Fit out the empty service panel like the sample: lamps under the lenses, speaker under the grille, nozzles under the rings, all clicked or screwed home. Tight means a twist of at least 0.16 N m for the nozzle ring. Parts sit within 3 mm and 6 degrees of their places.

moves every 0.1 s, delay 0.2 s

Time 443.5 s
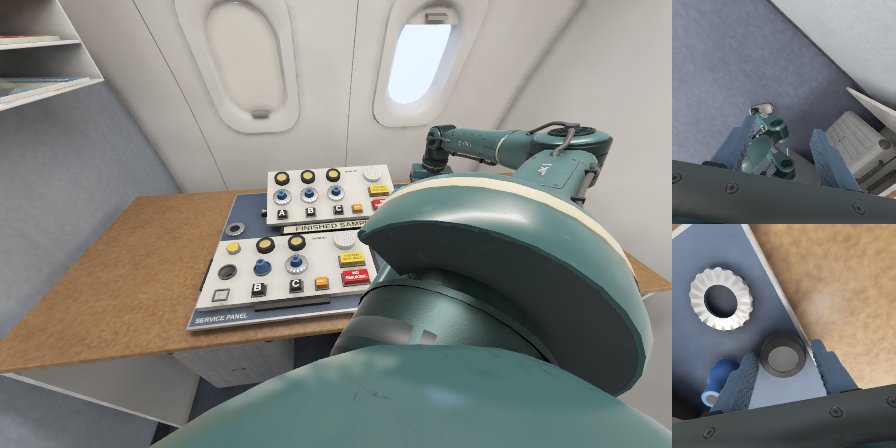C542 R572613400501600499599499486058e586540330 L394573168499600500446500584060e439539111 E443542

R500500500500500500460
R500500500500500500490
R500500500500500500490
R500500500500500500490
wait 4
R500493500
R498485500
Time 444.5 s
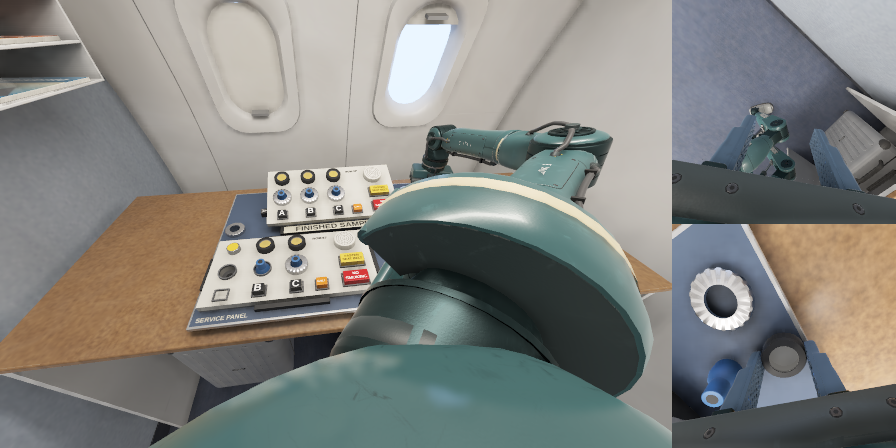C542 R572613400501600499599499485044e586540330 L394573168499600500446500584060e439539111 E443542

R492474497
R484466493
R470463488
R457467483
R449474479e500500500
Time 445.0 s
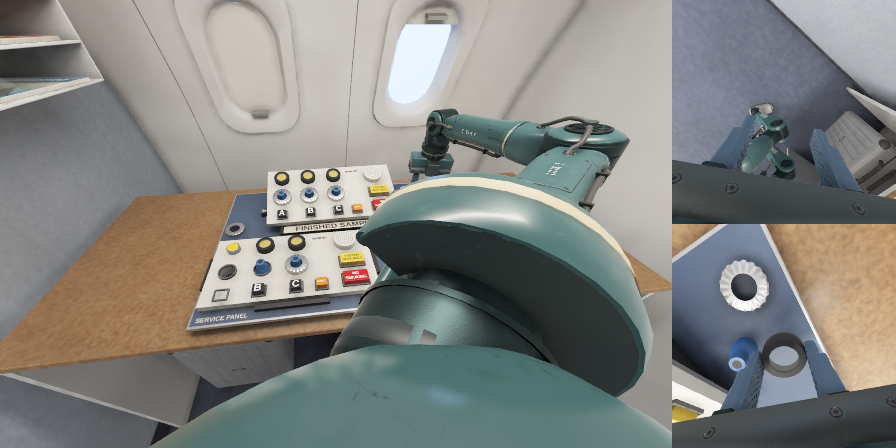C542 R565599398501600499599499486044e588537328 L394573168499600500446500584060e439539111 E443542

R446481478e496503505
R444487478e492503510
R443491477
R442493477
R442496477
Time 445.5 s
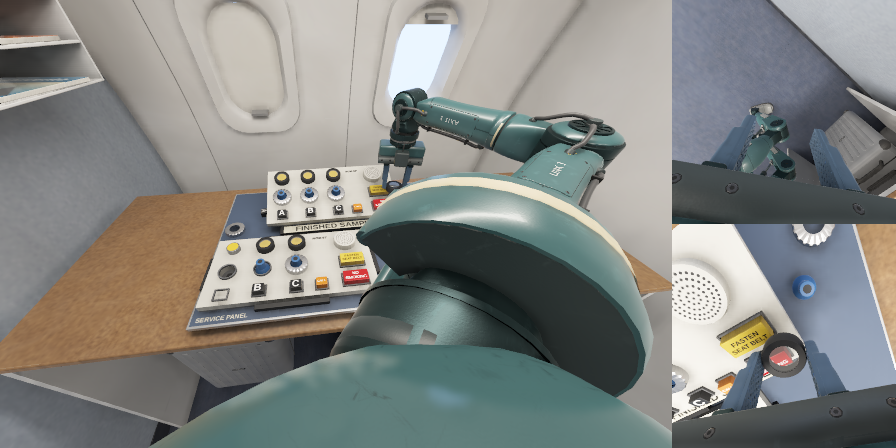C542 R536589387501600500599499485044e585538331 L394573168499600500446500584060e439539111 E443542

R442499477
R443500476
R443501477
R442503477
R441504477
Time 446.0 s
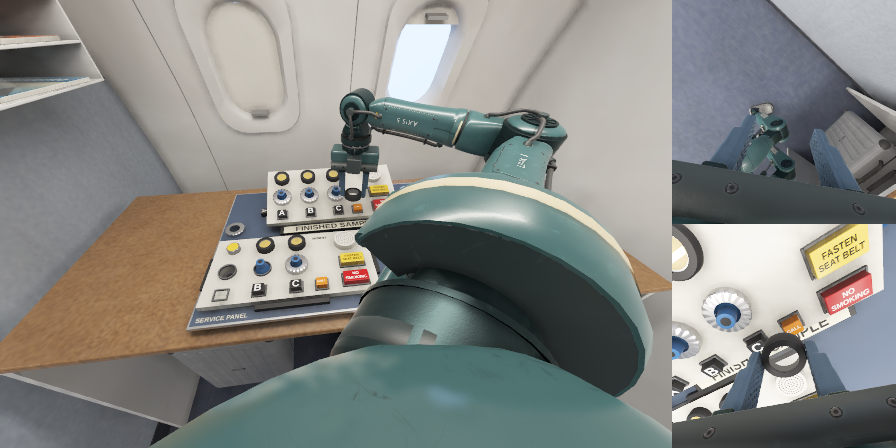C542 R506589375501600499599499486044e572539342 L394573168499600500446500584060e439539111 E443542

R442505477
R443507477
R443508477e452505518
R443509477e450504514
R444509477e447503511
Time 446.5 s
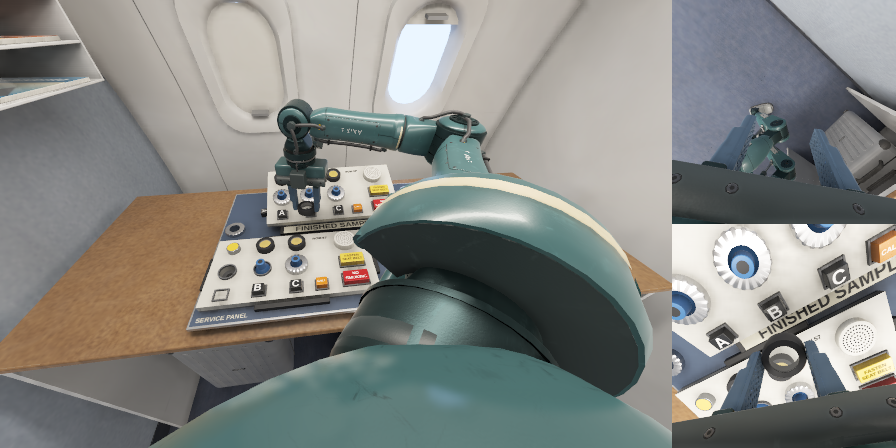C542 R475592363502600499599498486044e548543354 L394573168499600500446500584060e439539111 E443542

R444512477e446506506 Le500500501
R445512479
R451513480
R459513483
R468511487
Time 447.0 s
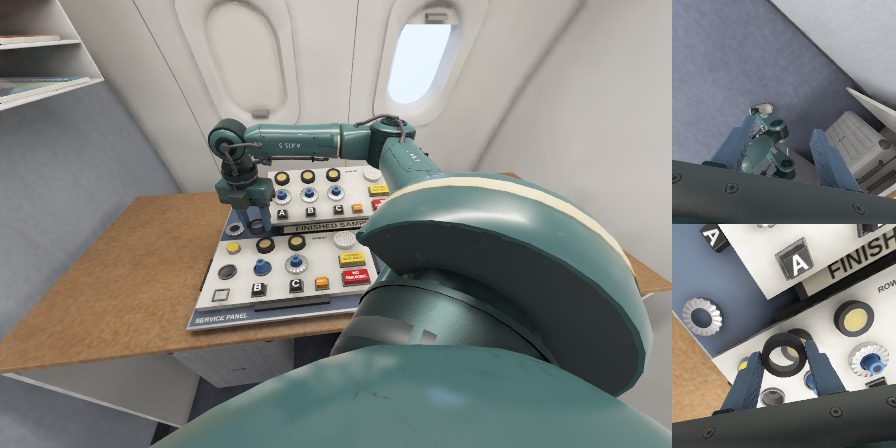C542 R447598351502600499599498486044e520546357 L394573168499600500446500584060e439539111 E443542

R477510491
R485509494
R492507497
R497505499
R499503500
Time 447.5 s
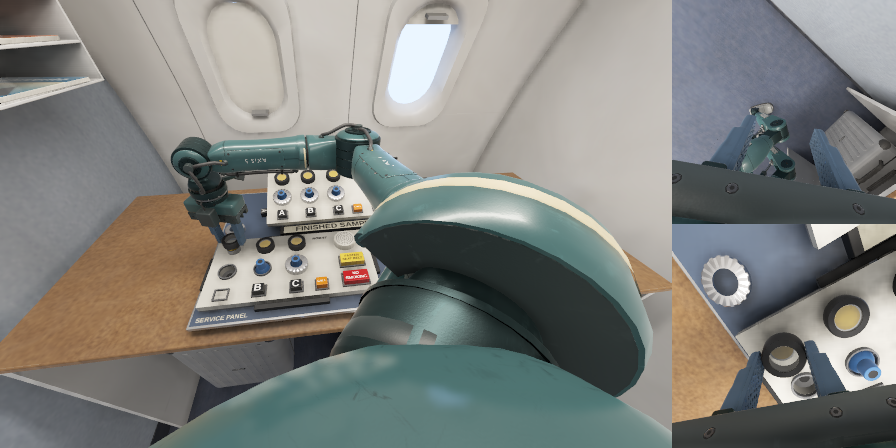C542 R435603347501600500599499486044e509548355 L394573168499600500446500584060e439539111 E443542

hold
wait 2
R500501500
R500502500
R500504499
R500504499
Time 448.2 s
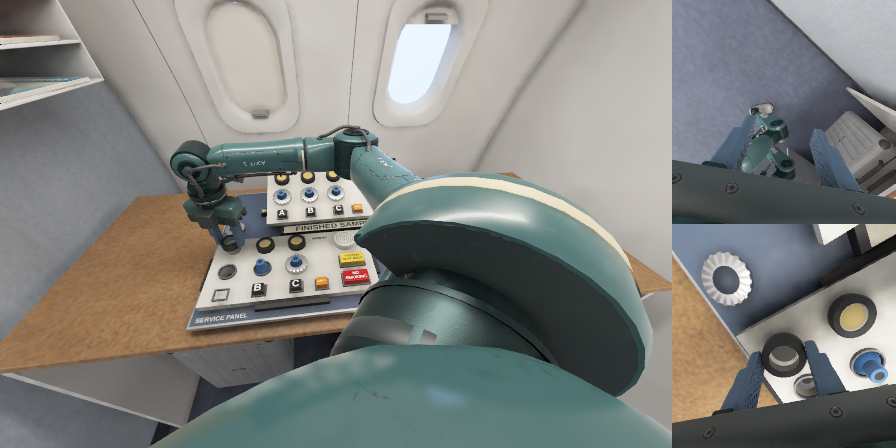C542 R435604347501600500599499486044e509549355 L394573168499600500446500584060e439539111 E443542

R500505500
R500504501
R500503500
hold
hold
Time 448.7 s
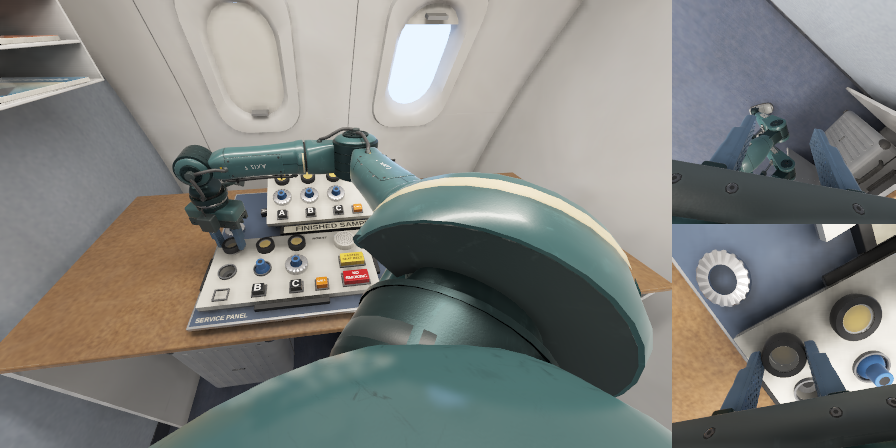C542 R435606347501600500599499486044e509550355 L394573168499600500446500584060e439539111 E443542

hold
R500503500
R500506500
R500508500
R500508500
R500509500
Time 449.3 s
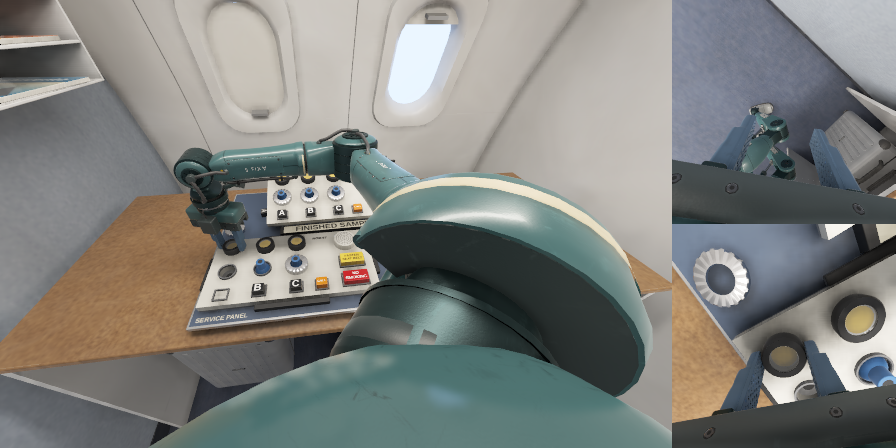C542 R435608347501600500599499486044e509550355 L394573168499600500446500584060e439539111 E443542

R500512500
R500514500
R500516500
hold
hold
R500519500
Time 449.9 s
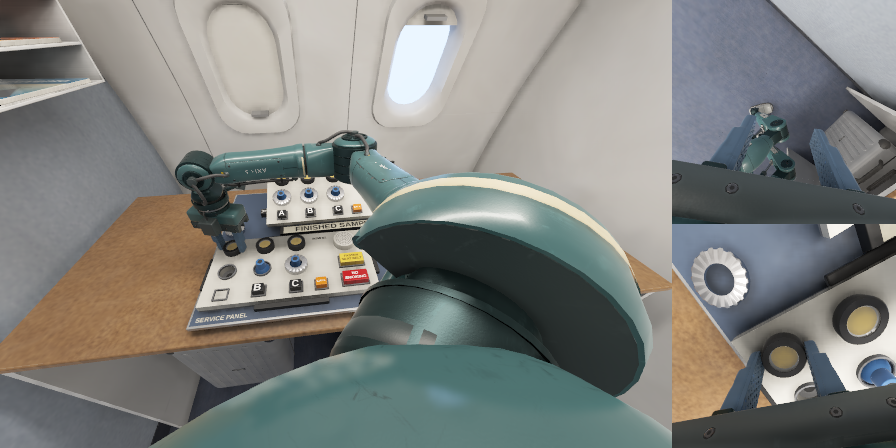C542 R434608347501600500599499486044e508551355 L394573168499600500446500584060e439539111 E443542

R500521500
R500522500
R500522501
hold
hold
hold
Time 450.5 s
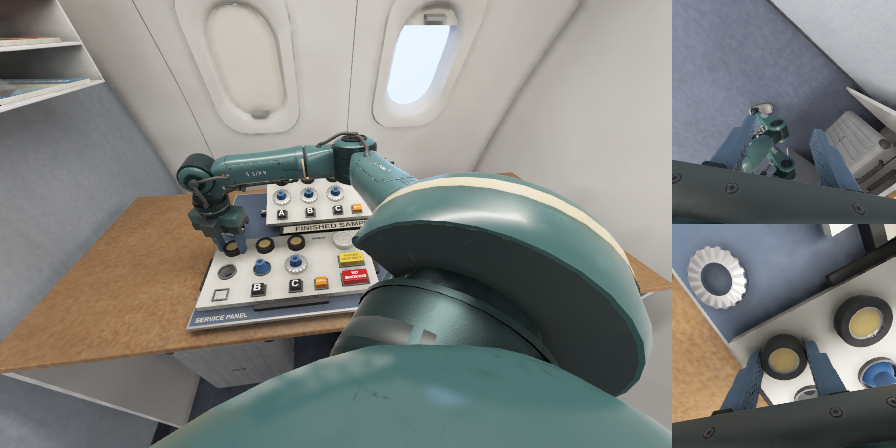C542 R434610347501600500599499486045e508552355 L394573168499600500446499584060e439539111 E443542

R499513501
R500508501
R500504501
R499501501
R499500501
R499499500
